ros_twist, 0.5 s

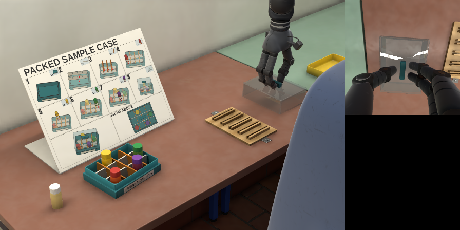R 760 -308 74, 0 0 -100, -21 98 0, 28, tips 0 -26 176, 15 25 178, -15 24 178. Camera -566 768 916, 77 -40 -50, -47 -88 -2

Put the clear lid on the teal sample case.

twist: {linear: {x: 0.000, y: 0.000, z: 0.000}, angular: {x: 0.00, y: 0.00, z: 0.00}}
gripper: {position: 0.014}
thumb: {thumb_x: 0.000, thumb_y: 0.014, thumb_z: 0.000}
index: {index_x: 0.000, index_y: -0.015, index_z: 0.000}
middle: {middle_x: 0.000, middle_y: -0.019, middle_z: -0.001}
